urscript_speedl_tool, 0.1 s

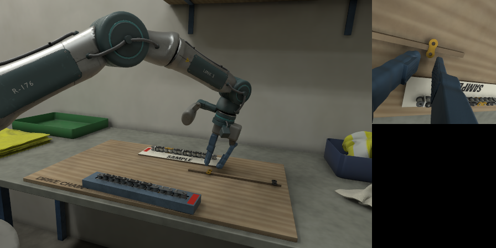R 92 298 776, -23 97 7, -92 -24 29, 24. Base. Camera 345, 1 22 98, 100 -5 0

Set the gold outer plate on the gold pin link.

speedl(in_tool([-0.001, -0.008, 0.050, 0.00, 0.00, 0.00]), a=5)
rq_move(203)
set_base([0.000, 0.000, 0.00])
